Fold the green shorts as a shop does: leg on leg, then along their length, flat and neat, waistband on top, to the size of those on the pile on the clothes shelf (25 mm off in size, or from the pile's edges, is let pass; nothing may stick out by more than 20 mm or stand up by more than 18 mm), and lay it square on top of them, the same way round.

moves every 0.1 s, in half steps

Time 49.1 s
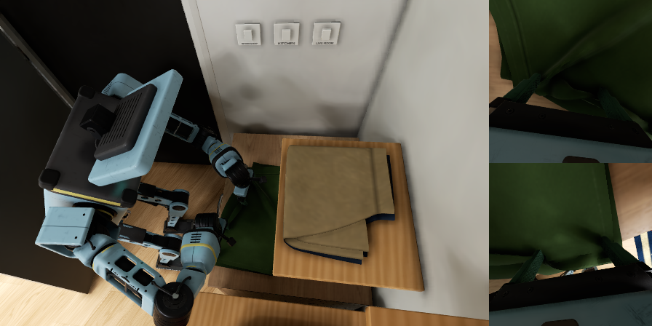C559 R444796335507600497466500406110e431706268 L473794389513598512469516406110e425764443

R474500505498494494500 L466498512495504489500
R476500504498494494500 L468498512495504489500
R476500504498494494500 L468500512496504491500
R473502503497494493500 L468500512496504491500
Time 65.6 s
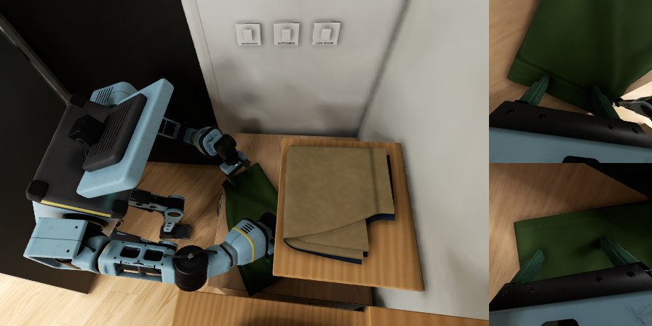C559 R507797320517595474417500445108e439713293 L464796404520596479428500430079e397774458

R534502509493480494500 L468508477497480497500
R533500510492480492500 L470508476498480496500
R531500511492478492500 L471508473498480496500
R532500513493478494500 L472508471497480497500
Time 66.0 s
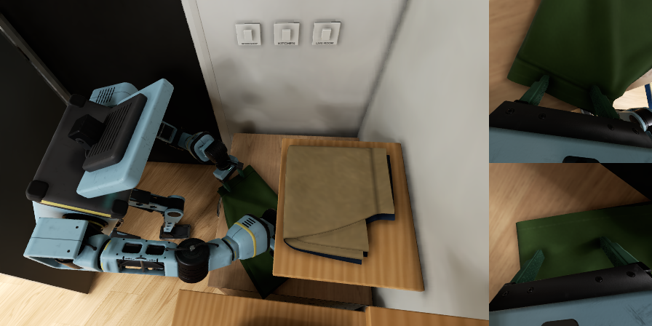C559 R513797322525593472426500432108e439715299 L458796399526595480439500421079e391777455

R530500513493480494500 L472508471497480497500
R529500516494480492500 L472508471498478496500
R526500515494480492500 L473508468498478496500
R521500513496484495500 L478508475498484496500
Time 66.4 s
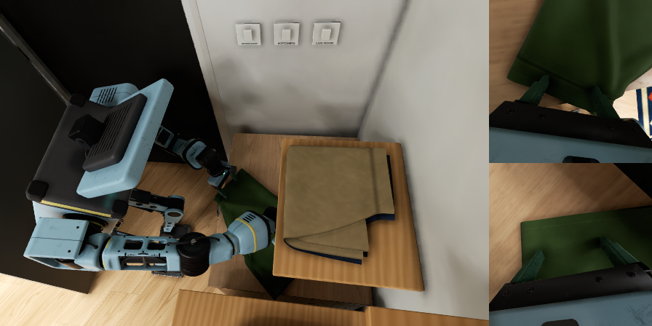C559 R519796325534590473437500422108e439716304 L453796393532593482452499412079e386780449

L488508488
hold
hold
R502500499
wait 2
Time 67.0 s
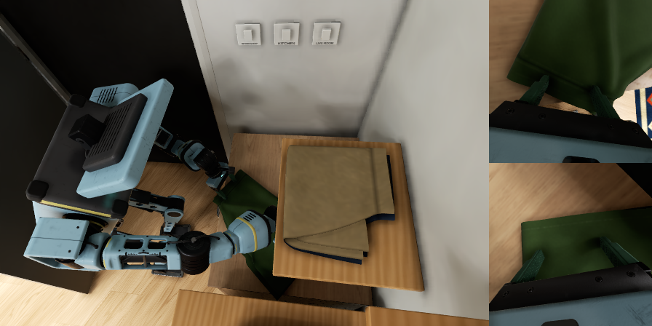C559 R520796325535590473438500421108e439717305 L452796392533593482453500411079e384781448

R502504499 L497506497
R502508499
R502508499 L497504497503500503500
R502506499499500498500
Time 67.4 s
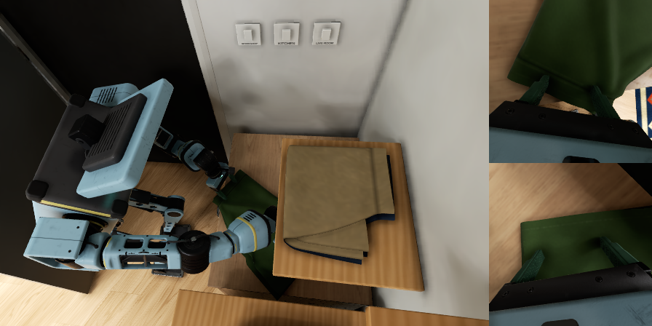C559 R520797325535590473438500421108e439717306 L452796392532593483453500412079e385781448

R511506504498494496500 L495506489500494500500
R520504511498486494500 L491506478498486496500
R526502515497482493500 L485504470498482496500
R527502517495482493500 L485504465498480496500
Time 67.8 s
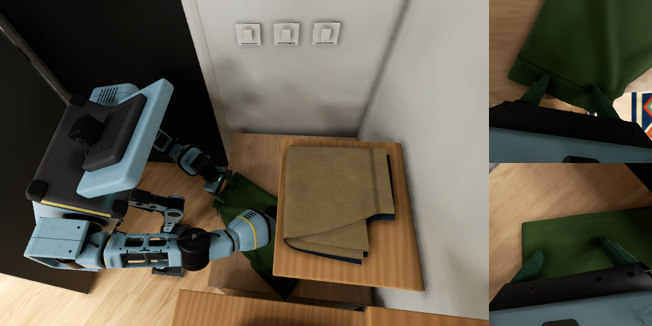C559 R523796327540588474445500416108e439718308 L450796388535593485461500408079e383782444

R525502518495482493500 L488506466498480496500
R523500518497480493500 L488506466498482496500
R523500518497480493500 L487506464500482496500
R523500518497482493500 L489506463500480496500
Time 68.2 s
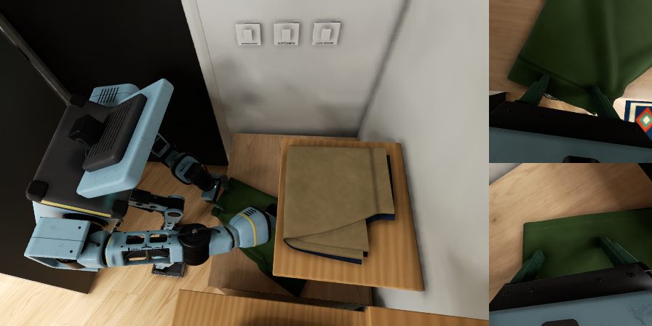C559 R528796331547585478458500409108e438720312 L448796381540591490474500403079e380783436

R521498519496482491500 L491506463498480496500
R521500519498480490500 L491506463500480496500
R519500520499480492500 L492506462500480496500
R519502520497482493500 L492506462500482496500
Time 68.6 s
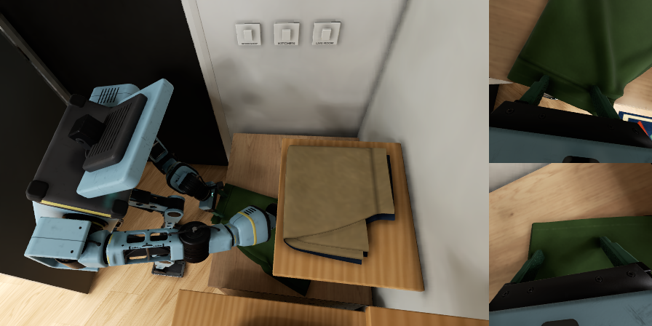C559 R533796336556581484473500404108e438722314 L446796372545589496491500400079e378783427

R519502520497482493500 L494506461500482496500
R519502520499482492500 L494508461500480496500
R517502519499480492500 L495508459500480496500
R515502520499482492500 L496508460500482496500
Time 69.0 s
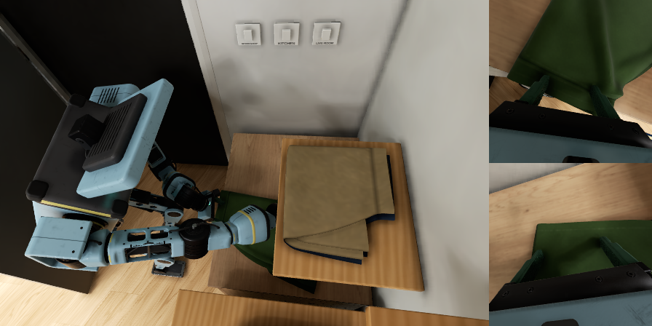C559 R537796340563577491487500401108e437724318 L445796364549587502505500400079e376783418

R511502515499488494500 L498508470501488497500
R505502507501494497500
hold
hold
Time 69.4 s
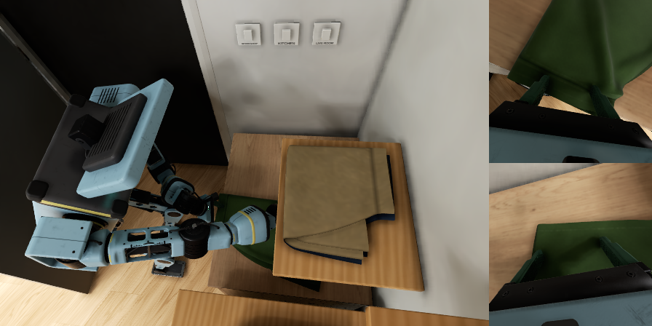C559 R538796342565576494491500400108e436725318 L445796361550587504508500400079e376782414

hold
R494480496499498503495 L500500500501500502505
R485458491500496504500 L502494499501502502500
R481448486501496506500 L502490499501504502500
